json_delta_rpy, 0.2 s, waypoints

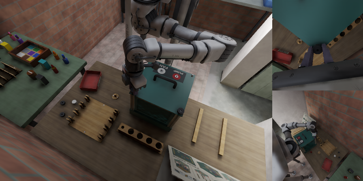R 548 96 253, 0 0 -100, 56 83 0, 26. Base. Camera 842 236 748, -50 -22 -84, -44 90 3

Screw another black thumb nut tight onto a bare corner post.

{"arm": {"rotation": {"roll": 0.0, "pitch": 0.0, "yaw": 0.1}, "grip": 0.34}, "base": {"forward": -0.2, "left": 0.1, "turn_left": 0.0}}
